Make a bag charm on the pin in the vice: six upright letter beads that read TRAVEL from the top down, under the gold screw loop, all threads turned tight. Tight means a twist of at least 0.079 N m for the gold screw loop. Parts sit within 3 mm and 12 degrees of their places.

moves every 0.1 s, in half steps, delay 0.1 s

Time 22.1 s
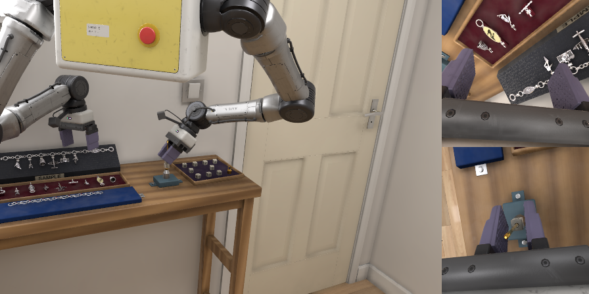C519 R465623570443577470453500589024e561563549 L402614560512599500413510547094e362583488

R500474500500500500503
R503450503
R504430502e521466516
R506418503e522458520
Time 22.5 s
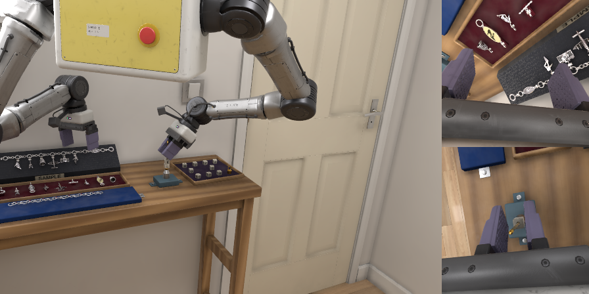C519 R465615570443577470454500589027e564558551 L402614560512599500413510547094e362583488

R507418507
R513440523
R521470540500498500500
R532500560
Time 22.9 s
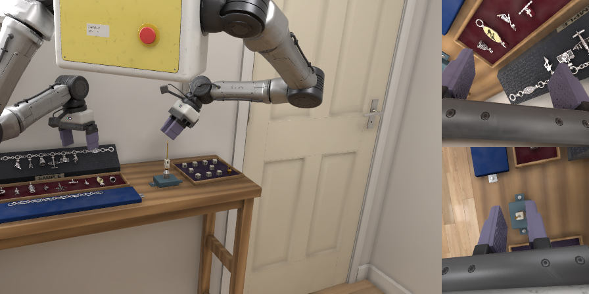C519 R467601572443577470454500589027e567552554 L402614560512599500413510547094e362583488

R537522575500498500500
R540544578500498500500
R539558573500496500500
R536566568
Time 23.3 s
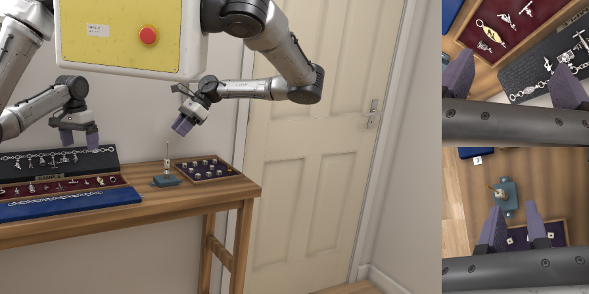C519 R476607589444577469452500588027e565552556 L402614561512599500413510547094e362583488

R535568566500498500500
R535568566500498500500
R533568565
R528564553501498499500
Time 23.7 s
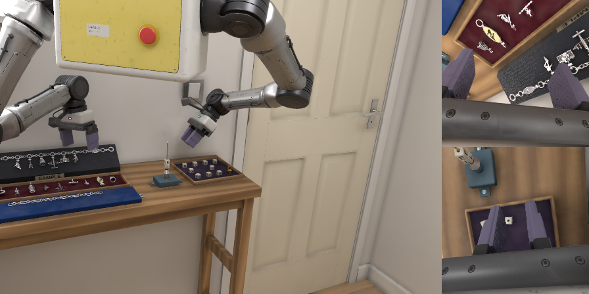C519 R482619601444576467450500587027e558555558 L402614560512599500413510547094e362583488

R520560539
R511548520
R503532506
R500516500
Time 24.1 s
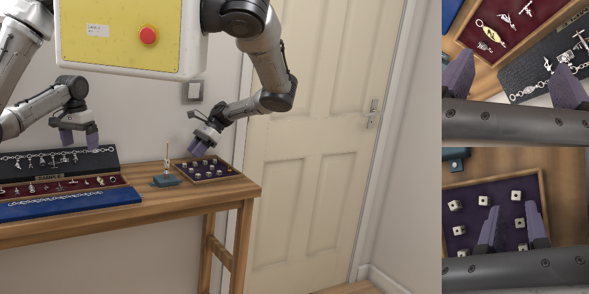C519 R487631610444576467449500586027e548559561 L402614561512599500413510547094e362583488

hold
hold
hold
R500510500
